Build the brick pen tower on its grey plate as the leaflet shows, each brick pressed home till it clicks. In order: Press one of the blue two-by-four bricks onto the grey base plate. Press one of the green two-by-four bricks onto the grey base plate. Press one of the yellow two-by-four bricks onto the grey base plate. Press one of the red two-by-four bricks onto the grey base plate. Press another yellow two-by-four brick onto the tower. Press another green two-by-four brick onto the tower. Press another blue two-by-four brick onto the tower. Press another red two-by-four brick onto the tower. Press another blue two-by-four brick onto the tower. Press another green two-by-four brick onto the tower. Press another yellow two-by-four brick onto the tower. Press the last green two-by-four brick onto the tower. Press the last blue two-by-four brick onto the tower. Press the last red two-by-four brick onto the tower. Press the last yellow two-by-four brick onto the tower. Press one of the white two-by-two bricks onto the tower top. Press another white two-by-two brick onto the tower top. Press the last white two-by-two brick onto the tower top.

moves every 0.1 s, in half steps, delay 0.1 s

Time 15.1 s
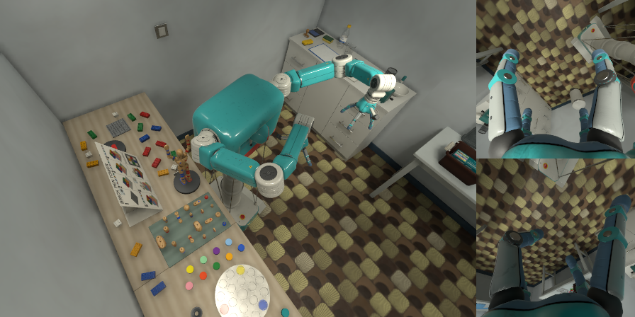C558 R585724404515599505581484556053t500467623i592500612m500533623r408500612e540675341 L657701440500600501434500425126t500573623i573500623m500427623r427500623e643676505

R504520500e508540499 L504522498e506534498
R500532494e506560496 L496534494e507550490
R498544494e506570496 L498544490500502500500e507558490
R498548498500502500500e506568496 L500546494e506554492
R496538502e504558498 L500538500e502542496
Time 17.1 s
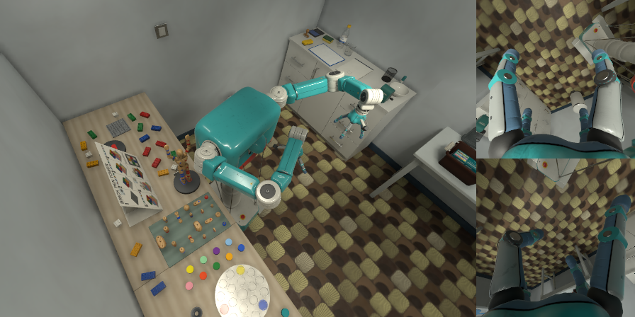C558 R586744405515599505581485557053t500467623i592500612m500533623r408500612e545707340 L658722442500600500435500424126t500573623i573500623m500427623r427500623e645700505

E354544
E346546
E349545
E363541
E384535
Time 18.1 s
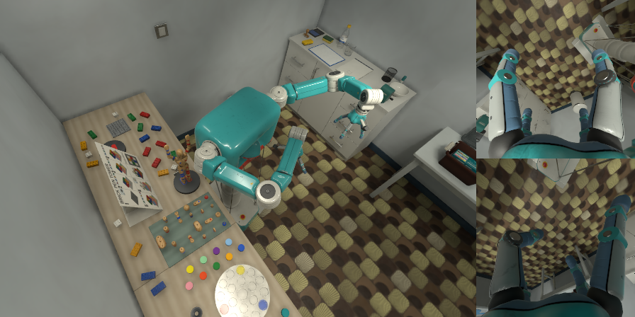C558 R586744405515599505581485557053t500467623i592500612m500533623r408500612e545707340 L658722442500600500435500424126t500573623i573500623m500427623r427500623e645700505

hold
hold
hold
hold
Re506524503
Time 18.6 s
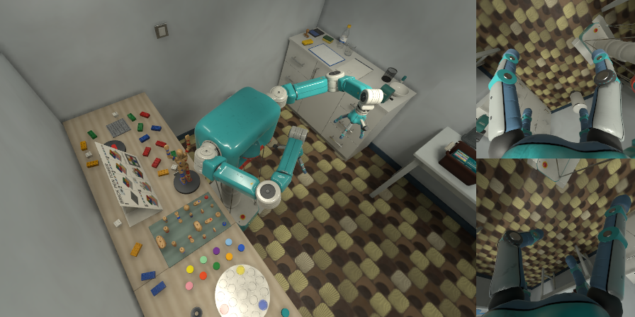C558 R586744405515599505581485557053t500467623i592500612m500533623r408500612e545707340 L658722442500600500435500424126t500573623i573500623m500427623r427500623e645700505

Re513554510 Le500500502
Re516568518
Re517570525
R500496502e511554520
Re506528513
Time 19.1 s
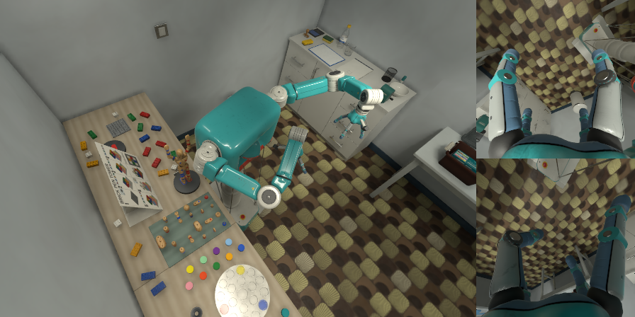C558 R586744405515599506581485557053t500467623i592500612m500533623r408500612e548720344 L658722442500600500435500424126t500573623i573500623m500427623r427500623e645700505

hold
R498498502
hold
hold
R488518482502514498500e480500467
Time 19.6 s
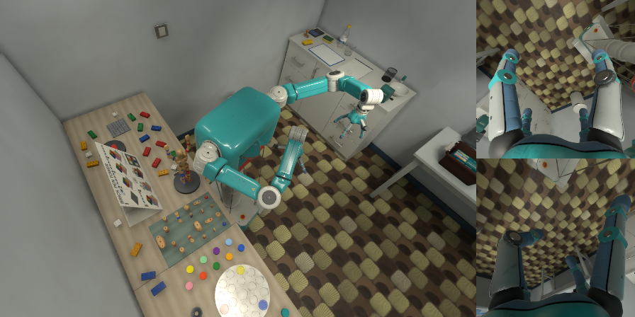C558 R586744405515599505581485557053t500467623i592500612m500533623r408500612e549724345 L658722442500600500435500424126t500573623i573500623m500427623r427500623e645700505

R475542460506528499500e460496438
R463560436510542501500e437494414
R456568423514552502500e422516410
R451566416514558504500e414540419
R450562414513562506500
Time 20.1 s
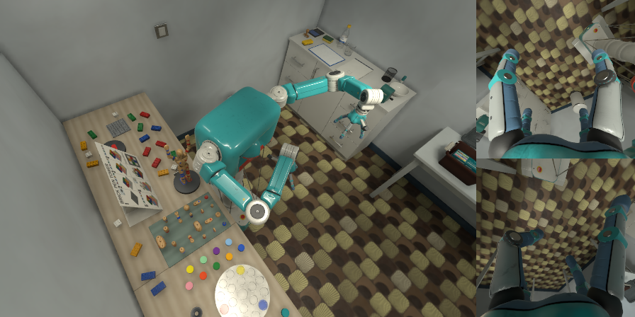C558 R578759390517598508595482524053t500467623i592500612m500533623r408500612e536724329 L658722442500600500435500424126t500573623i573500623m500427623r427500623e645700505

R446556412513564506500
R444554409513566506500
R442552409513568506500
R442548409511570508500
R442548411511572510500
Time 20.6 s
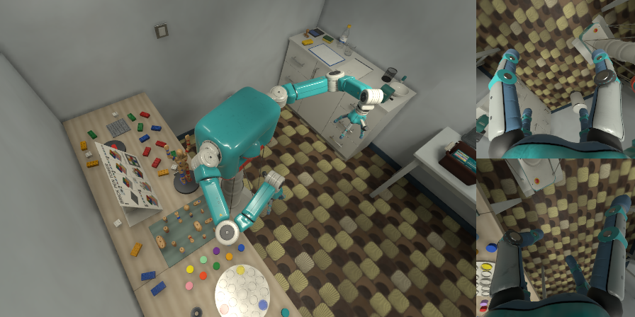C558 R563774365517598510591488461053t500467623i592500612m500533623r408500612e507737312 L658722442500600500435500424126t500573623i573500623m500427623r427500623e645700505

R442548413511572510500
R442548413511574510500e388522494
R441548415511574510500
R441548415510574512500
R439546417509574511500
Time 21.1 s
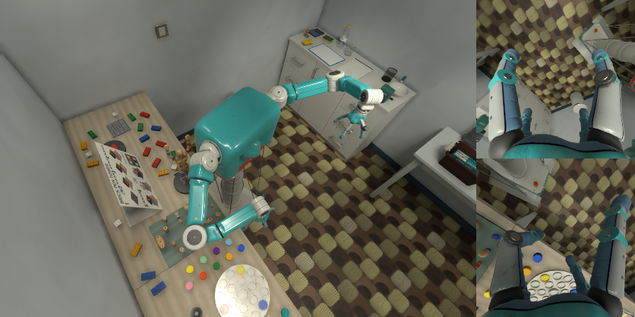C558 R547788341515598509544502410053t500467623i592500612m500533623r408500612e476743308 L658722442500600500435500424126t500573623i573500623m500427623r427500623e645700505

R437546416507574511500
R435544416507574511500
R433542414507574511500
R431538414505572509500
R430534411505572509500
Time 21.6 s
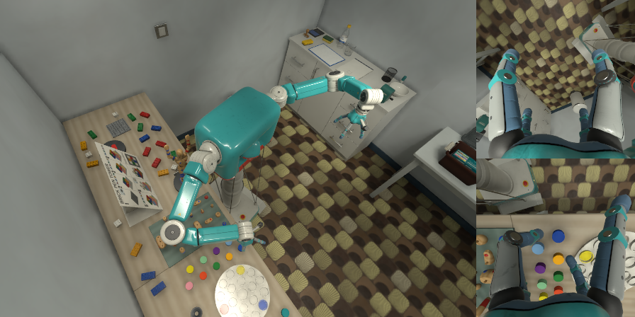C558 R529801317510599508475510404053t500467623i592500612m500533623r408500612e454739312 L658722442500600500435500424126t500573623i573500623m500427623r427500623e645700505

R425530413505570509500
R422528412503570508500
R421524416503568508500
R416518420503566508500
R412514425501564508500
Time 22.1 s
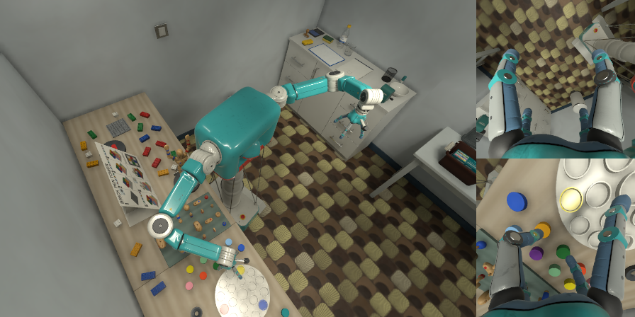C558 R509809293508600506420510441053t500467623i592500612m500533623r408500612e442733316 L658722442500600500435500424126t500573623i573500623m500427623r427500623e645700505

R411510431501560506500
R408506436501558506500
R403502442499556506500
R400498448499556506500
R393496455499556506500
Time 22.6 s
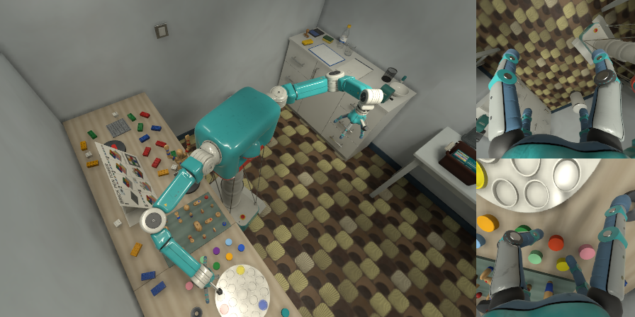C558 R483812275505600504400505493053t500467623i592500612m500533623r408500612e435728319 L658722442500600500435500424126t500573623i573500623m500427623r427500623e645700505

R389494460499554506500
R384492465499554506500
R383494473499556504500
R383498483499556504500e488472512
R384500494499554504500e490474511
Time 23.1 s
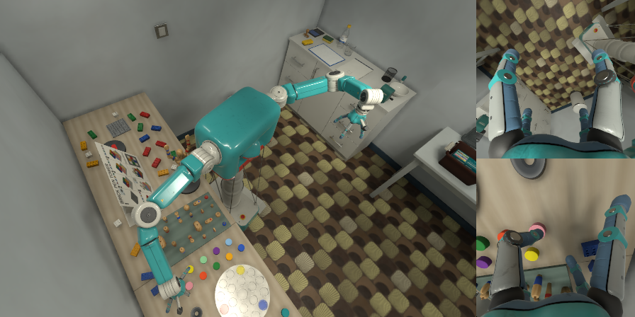C558 R452811266502600502411501545053t500467623i592500612m500533623r408500612e430721323 L658722442500600500435500424126t500573623i573500623m500427623r427500623e645700505

R395504501497550504500
R412508510497544504500
R434506509500534502500
R459504506500522500500
R479502505500510500500
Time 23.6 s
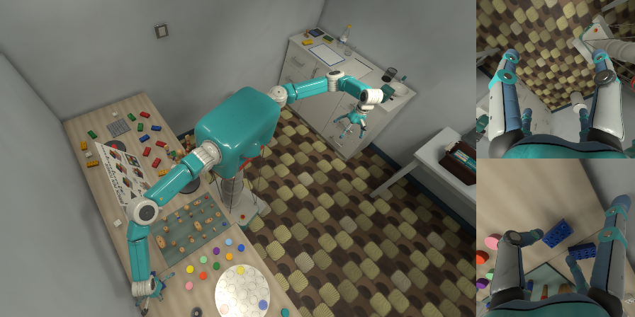C558 R428812266501600500436500576053t500467623i592500612m500533623r408500612e427717326 L658722442500600500435500424126t500573623i573500623m500427623r427500623e645700505

R493500503
hold
hold
hold
hold
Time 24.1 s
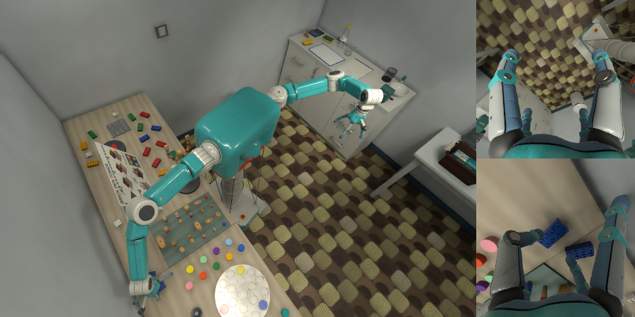C558 R427813267500600500437500578053t500467623i592500612m500533623r408500612e426717326 L658722442500600500435500424126t500573623i573500623m500427623r427500623e645700505

R506524501t500504500m500496500
R512550502500498500500t500505500m500495500
R510554501t500505500m500495500
R504540501t500505500m500495500
R500522502t500505500m500495500
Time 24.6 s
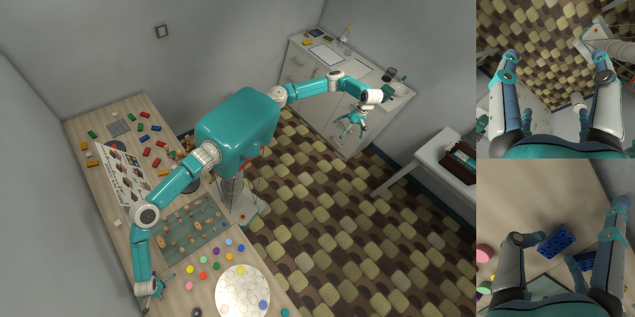C558 R429822267501600501437500578044t500472623i592500612m500529623r408500612e426725325 L658722442500600500435500424126t500573623i573500623m500427623r427500623e645700505

R498508500t500505500m500495500
Rt500505500m500495500
Rt500505500m500495500
Rt500505500m500495500
Rt500505500m500495500
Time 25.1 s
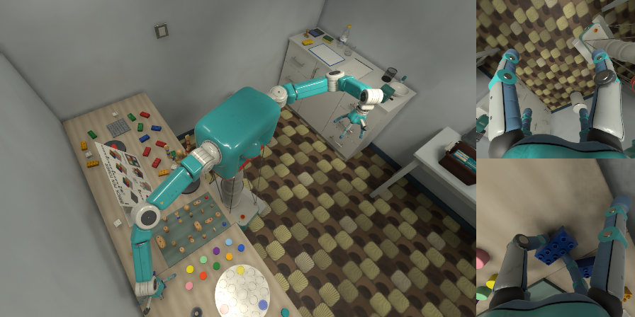C558 R428825267500600500437500578030t500479623i592500612m500523623r408500612e427729325 L658722442500600500435500424126t500573623i573500623m500427623r427500623e645700505

Rt500505498m500492497
R500498502t500514492i501500499m500477488r499500499
Rt500523485i499500501m500466476r501500501
Rt500525484i496500503m500465474r504500503
Ri496500503m500465475r504500503e495506505
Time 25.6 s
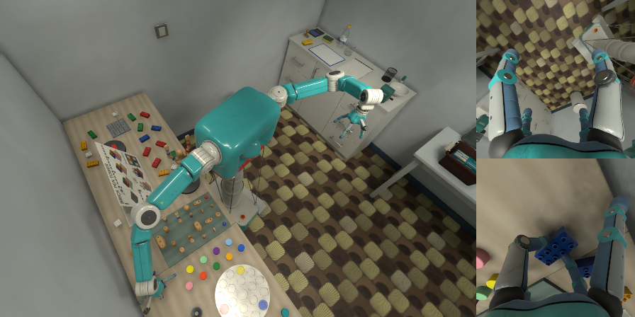C558 R428825267500600500437500578025t500482622i591500613m500520623r409500613e427728325 L658722442500600500435500424126t500573623i573500623m500427623r427500623e645700505

R500498500i496500503r504500503e491516509
Ri495500503r505500503e488520512
Re488522512
Re488524514
Ri496500502r504500502e488528516
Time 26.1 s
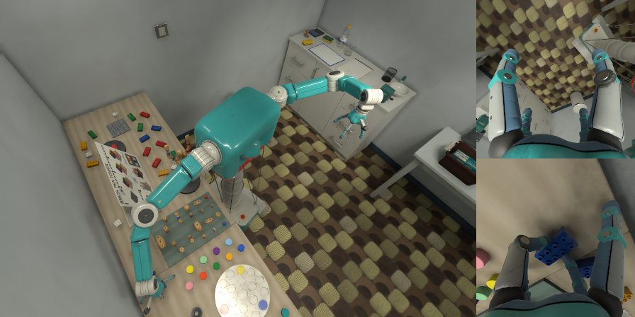C558 R429825267500600500437500578025t500482622i584500618m500520622r416500618e424732328 L658721442500600500435500424126t500573623i573500623m500427623r427500623e645700505

R500498500i495500503r505500503e490528517
Re492528515
Re494530513
Re497522510
hold
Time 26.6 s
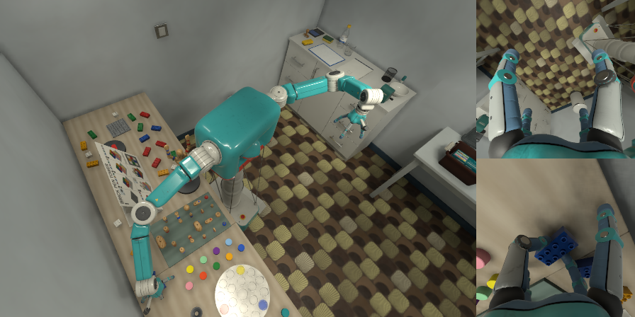C558 R429825267500600500437500578025t500482622i579500621m500520622r421500621e422740332 L658721442500600500435500424126t500573623i573500623m500427623r427500623e645700505

hold
R498472500
R498444500498498502500
R501418506498496502500
R506402517500494502500
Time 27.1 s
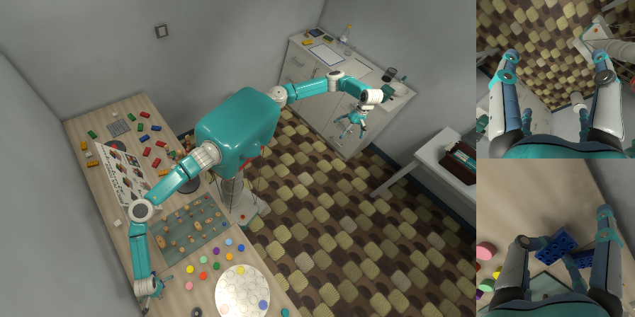C558 R428817267500600500436500577025t500482622i579500621m500520622r421500621e420736333 L658722442500600500435500424126t500573623i573500623m500427623r427500623e645700505

R513390522501490504500e479408517 Le500500498
R520388527503486505500e480426525
R528392528506482503500e475470533
R533390527506478503500e473514533
R537392527504476503500e481530522
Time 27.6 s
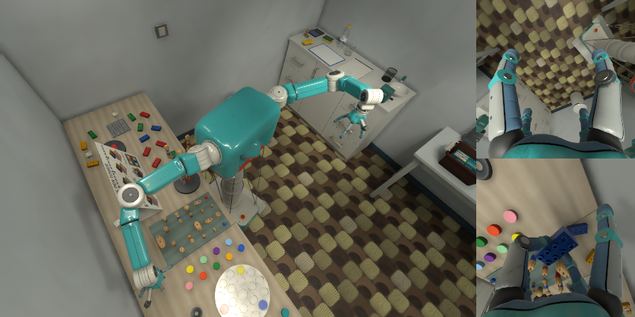C558 R434788274496600502427496568025t500482622i579500621m500520622r421500621e414717339 L658722442500600500435500424126t500573623i573500623m500427623r427500623e645700505

R540396532505474505500e490516513
R545398539507470505500
R548402545507466505500
R556414544507464507500
R567424540507464509500
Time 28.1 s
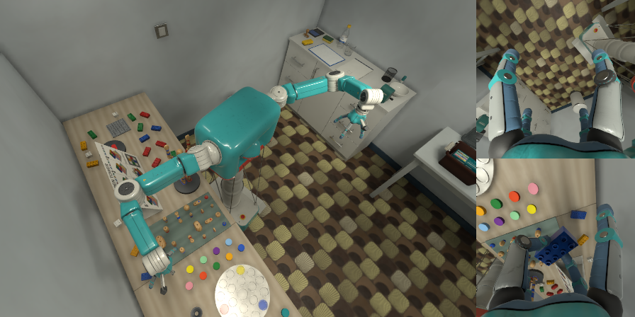C558 R446761284491599504411490544025t500482622i579500621m500520622r421500621e411719342 L658722442500600500435500424126t500573623i573500623m500427623r427500623e645700505

R565446523505472511500
R555470508503482510500
R530486500501490506500
R508494501
hold
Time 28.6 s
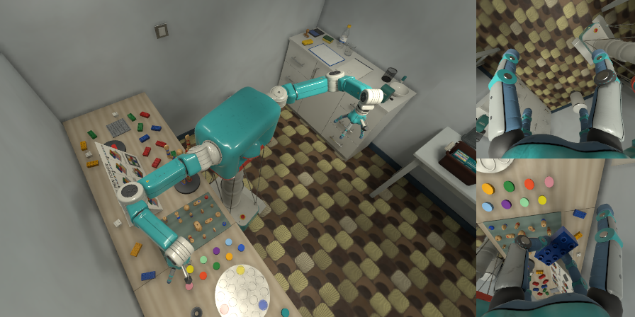C558 R460751288482598504405481526025t500482622i579500621m500520622r421500621e417712335 L658722442500600500435500424126t500573623i573500623m500427623r427500623e645700505

hold
hold
hold
R498500500
R498500498
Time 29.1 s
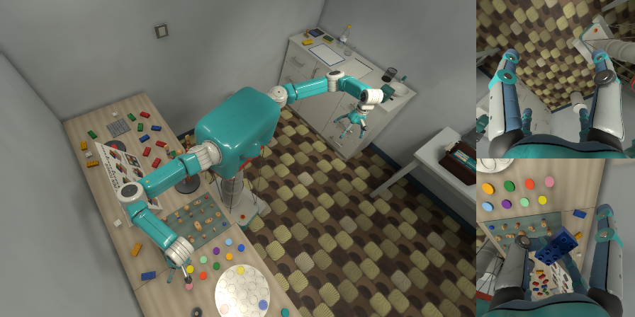C558 R459751288482598505405481526025t500482622i579500621m500520622r421500621e417712335 L658722442500600500435500424126t500573623i573500623m500427623r427500623e645700505

hold
hold
hold
R500496502
R500488502e500504498 L498488500e500490500
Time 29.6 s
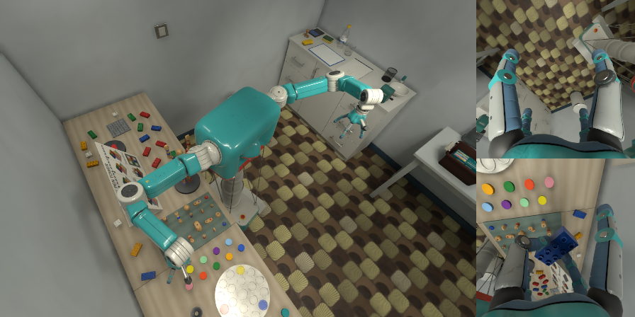C558 R459751288482598505405481526025t500482622i579500621m500520622r421500621e417712335 L658722442500600500435500424126t500573623i573500623m500427623r427500623e645700505

R500474500e501504494 L500472500e500476500
R500458500e503498490 L500456502e500462500
R500448502e505484491 L498448502e498454500
R500448502e503472494 L498448502e498454498
R498452500e502462498 L500452502e498458498
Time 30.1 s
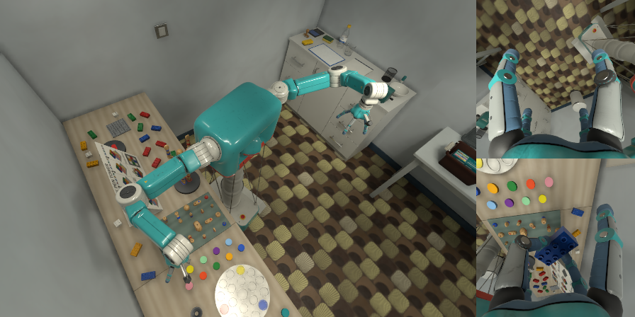C558 R459742288482598505405481526025t500482622i579500621m500520622r421500621e418710334 L658712442500600500435500424126t500573623i573500623m500427623r427500623e645692504

R498460500e500464500 L500460500e500464498
R500460502e500464500 L500460500e500464500
R500464502e500462500 L498464500e500464502
R500476500e498468502 L498478502e499470506
L500492502
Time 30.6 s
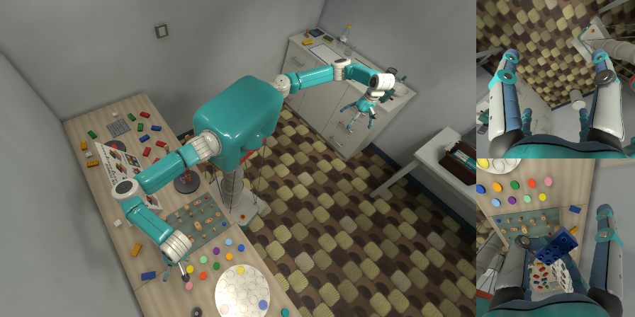C558 R459731288482598505405481526025t500482622i579500621m500520622r421500621e418700333 L658701442500600500435500424126t500573623i573500623m500427623r427500623e644681504

hold
hold
hold
R498496502
B498500499
